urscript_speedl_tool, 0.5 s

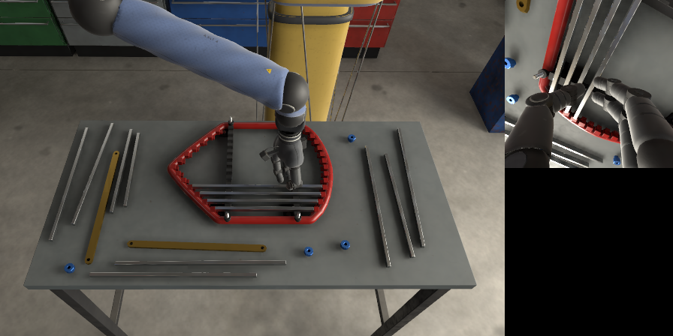R 115 956 650, 5 99 -9, -37 10 92, 12, tips 0 -18 176, 15 17 178, -15 17 178. Base. Camera 1881, 1 81 59, 100 -1 0

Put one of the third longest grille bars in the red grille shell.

speedl(in_tool([-0.150, -0.085, 0.009, -0.06, -0.05, -0.72]), a=5)
rq_move(235)
set_thumb([0.000, 0.000, 0.000])
set_index([0.000, 0.000, 0.000])
set_middle([0.000, 0.000, 0.000])
set_base([0.000, 0.000, 0.000])
